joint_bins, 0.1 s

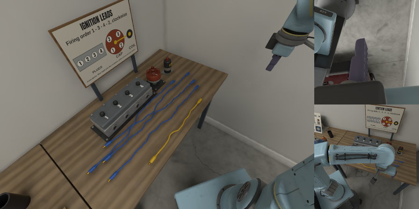R joints 59 3 30 99 -30 93 -91, 391 -198 390, 0 0 -100, 56 -83 0, 72. Torso joints 496. Base. Camera 123 258 711, 60 -13 -79, -29 -95 -6

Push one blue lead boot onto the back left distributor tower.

123 133 130 125 124 125 133 113 128 128 128 128
